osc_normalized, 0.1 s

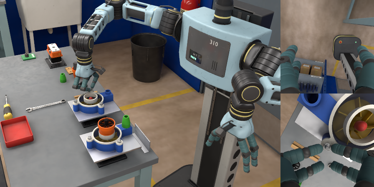R 442 -340 941, -1 0 -100, 89 45 0, 12, tips 19 -15 109, 19 14 109, -19 14 109, -19 -14 109. L 372 333 1046, 0 0 -100, 0 -100 0, 112, tips 19 66 131, 19 -66 131, -19 -66 131, -19 66 131. Base. Camera 1029 686 1682, -55 -64 -54, -77 64 3

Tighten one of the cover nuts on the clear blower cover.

[0.012, 0.017, -0.001, -0.001, 0.003, 0.286, 0.78, 0.000, 0.000, 0.000, 0.000, 0.000, 0.000, 0.000, 0.000, 0.000, 0.000, 0.000, 0.000, 0.000, 0.000, 0.000, 0.000, 0.000, 0.000, -1.00, 0.000, 0.000, 0.000, 0.000, 0.000, 0.000, 0.000, 0.000, 0.000, 0.000, 0.000, 0.000, 0.000, 0.000, 0.000]
